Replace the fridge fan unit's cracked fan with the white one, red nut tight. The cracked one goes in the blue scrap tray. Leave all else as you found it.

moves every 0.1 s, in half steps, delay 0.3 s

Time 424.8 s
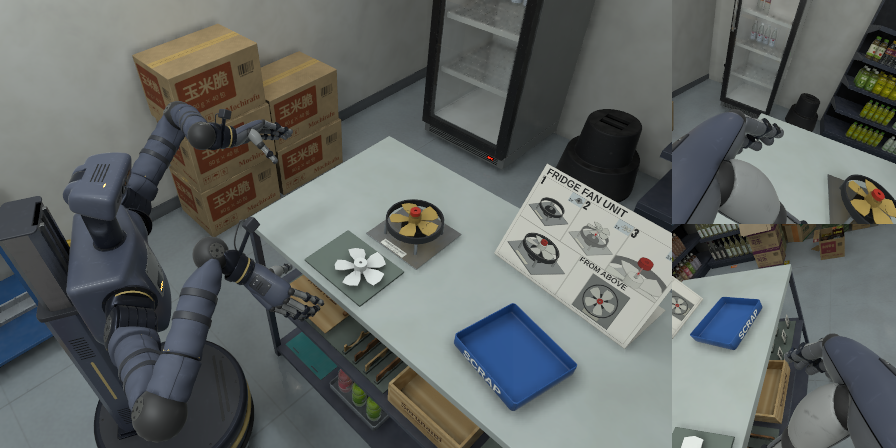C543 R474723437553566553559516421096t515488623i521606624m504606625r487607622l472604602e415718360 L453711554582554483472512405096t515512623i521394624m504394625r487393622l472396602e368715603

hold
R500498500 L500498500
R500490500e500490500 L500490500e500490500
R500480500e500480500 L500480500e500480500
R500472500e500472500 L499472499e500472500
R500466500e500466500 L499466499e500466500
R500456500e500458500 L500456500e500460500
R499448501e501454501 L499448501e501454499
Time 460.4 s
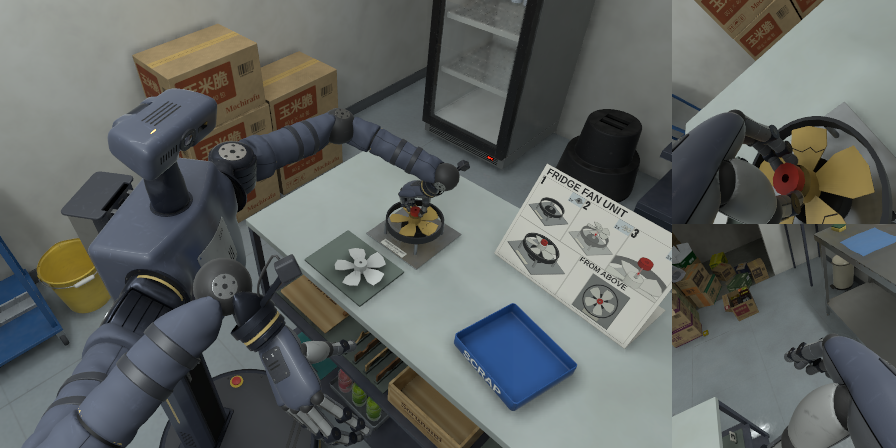C543 R502658339573566519511516402096t515488623i521606624m504606625r487607622l472604602e411653303 L550762540501600501565500424023t514473624i524437625m507434625r490457556l478458550e494691545

hold
hold
Lt503485496
Lt502488497i499504499m499504498
L497500500499512501500t501495499i500502499m500502499
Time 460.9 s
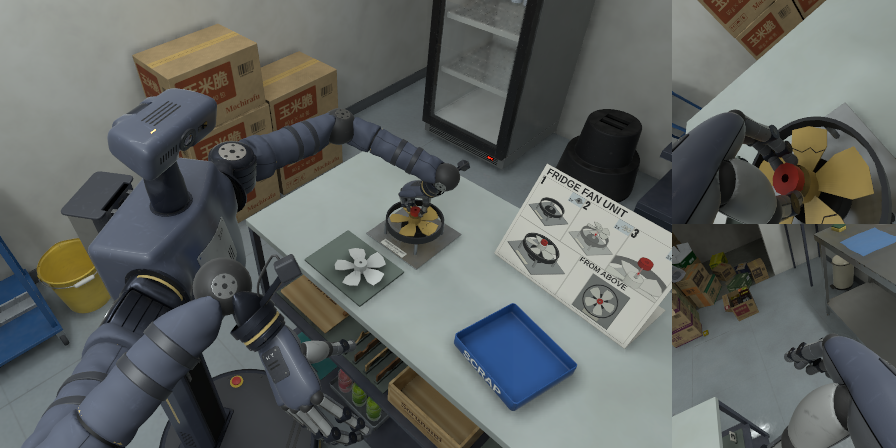C543 R502658339573566519511516402096t515488623i521606624m504606625r487607622l472604602e411653303 L550762540502600501566500425023t514473624i524437625m507434625r490457556l478458550e495691545

L497500500497526503500t500501500i500499500m500499500
L497500500497560500500t499502500i500498500m501498500
L499500501499592499500t498503500i500497500m500496500
L499500501500610500500t498503500i500496500m500495500
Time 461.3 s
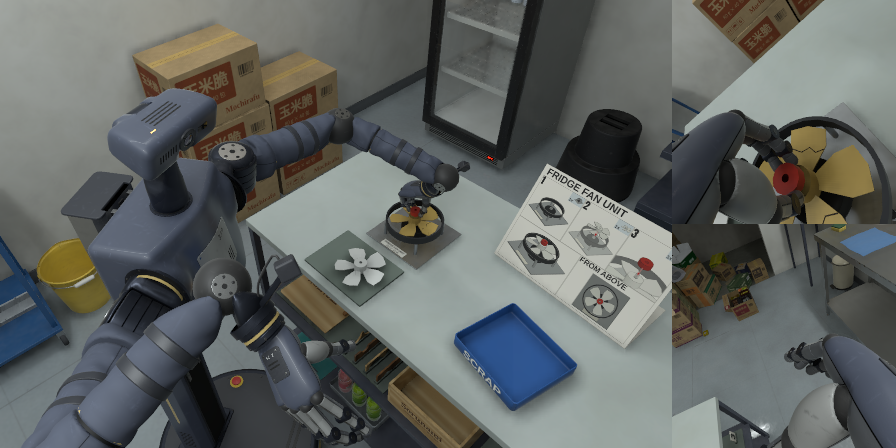C543 R502658339573566519511516402096t515488623i521606624m504606625r487607622l472604602e411653303 L550762540501600501559500419025t515475624i525436625m506434625r490457556l478458550e494690546

L499500499499614501500t499505499i500492500m500495500r500500503l500501501e432482556
L500500497499616501500i499493500m500496500r500500504l501502505
L500500497500616500500t501502500r500501504l500502504
L500500497499616499500t501499500r500504505l501502506
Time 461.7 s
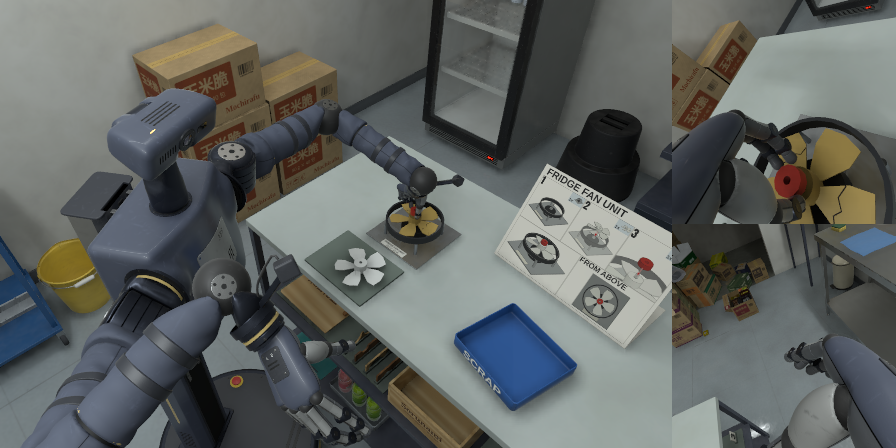C543 R502658339573566519511516402096t515488623i521606624m504606625r487607622l472604602e411653303 L550762540500600500490500400034t514479624i525431625m507429625r490457557l478458551e483687556

L499500499499614499500r500503504l500501504
L497498497499606499500r500502503l501500504
L499498496499596499500r500500502l500500502
L500498497499586499500
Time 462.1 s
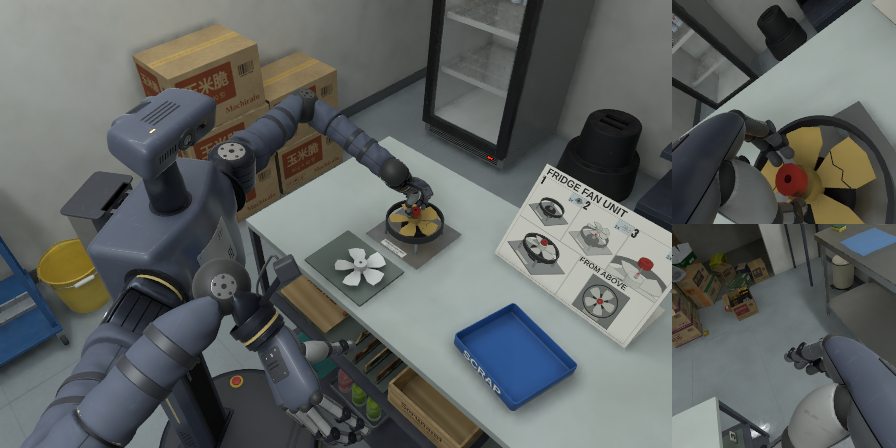C543 R502658339573566519511516402096t515488623i521606624m504606625r487607622l472604602e411653303 L550762540499600499420499440039t515481624i524426625m506426625r490460563l479461557e466685566

L501498499499574499500r500499502l500500501
L501498499499564499500
L501498499499560499500
L500498500499558499500
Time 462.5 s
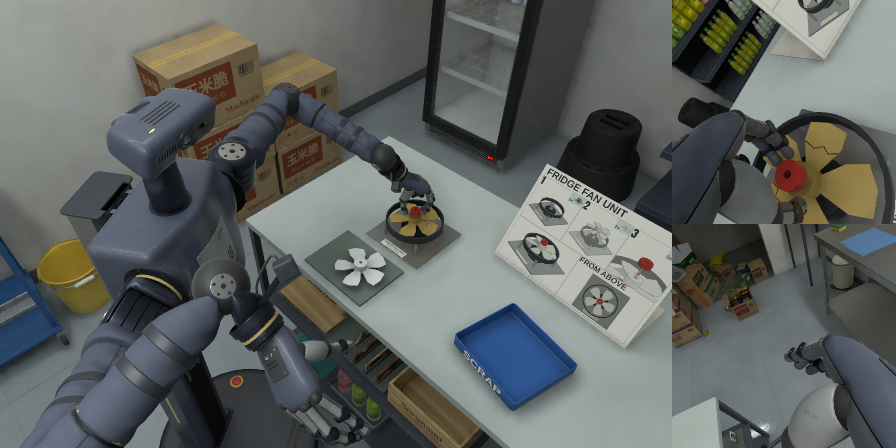C543 R502658339573566519511516402096t515488623i521606624m504606625r487607622l472604602e411653303 L549762540498600500400498499039t515480624i524426625m506426625r490460565l478461559e457684569

L500498500499558499500
L501498499499558499500
L501498499499558499500
L500500497500564500500
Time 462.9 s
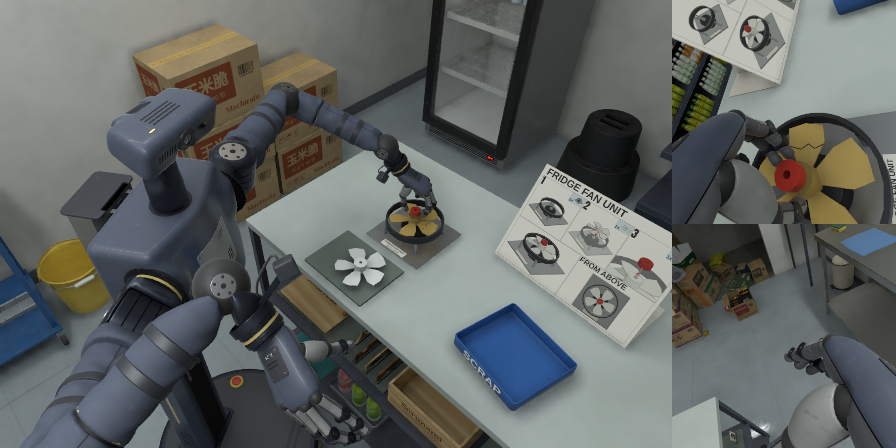C543 R502658339573566519511516402096t515488623i521606624m504606625r487607622l472604602e411653303 L549762540498600500409498541039t515480624i524426625m507426625r490460566l478461560e458684569

L499500499500578500500e549506482
L500500497500588500500
L504498499499598499500
L501502499500608500500e593516445
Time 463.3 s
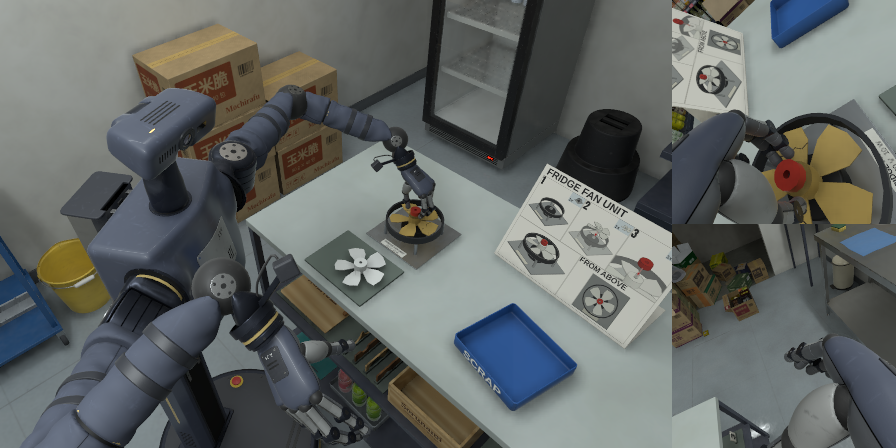C543 R502658339573566519511516402096t515488623i521606624m504606625r487607622l472604602e411653303 L549762540498600501439498579039t515480624i524426625m506426625r490460566l478461560e465685567

L499500499500612500500
L500498500500612500500
L499502499501612501500
L499502499504606502500e574510421
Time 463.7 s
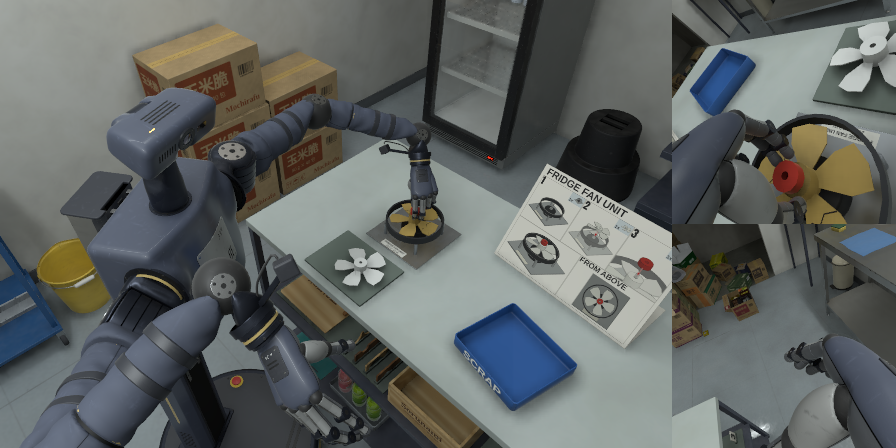C543 R502658339573566519511516402096t515488623i521606624m504606625r487607622l472604602e411653303 L550762540500600500512500599039t515480624i524426625m506426625r490460566l478461560e483689556

L500500500504566502500
L499498501501524501500
hold
hold
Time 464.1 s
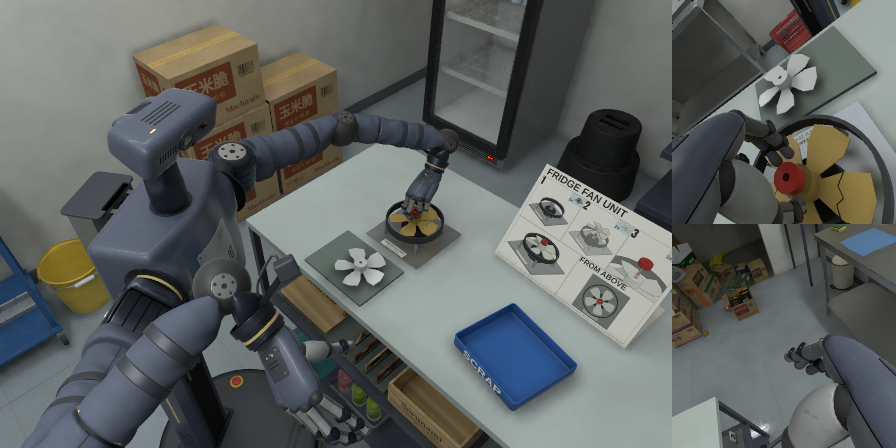C543 R502659339573566519511516402096t515488623i521606624m504606625r487607622l472604602e411653303 L550762539501600500572499569039t515480624i524426625m506426625r490460566l478461560e497691542

hold
hold
L501500499t500496500i500504500m500504500
hold
